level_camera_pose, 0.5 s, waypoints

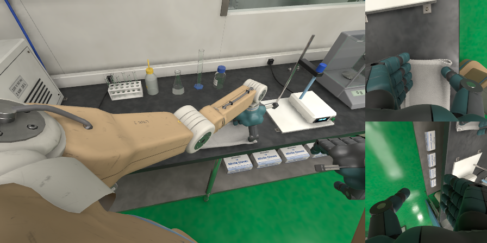R 497 513 255, 28 87 41, -3 -42 91, 88, tips 0 -58 181, 43 55 184, 14 55 184, -14 55 184, -43 55 184. L 318 654 532, 22 97 11, 11 9 -99, 81, tips 0 55 180, 43 -52 183, 14 -52 183, -14 -52 183, -43 -52 183. Camera 689, 0 75 66, 100 0 0
R624628314528587541497458591088t500500500i500500500m500500500r500500500l500500500 L579663383522597511511509401081t500500500i500500500m500500500r500500500l500500500

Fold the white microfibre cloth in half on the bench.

R624628314528587541497458591089t500499500 L578664384522597512515508402100t500512500i500495500m500495500r500495500l500488500
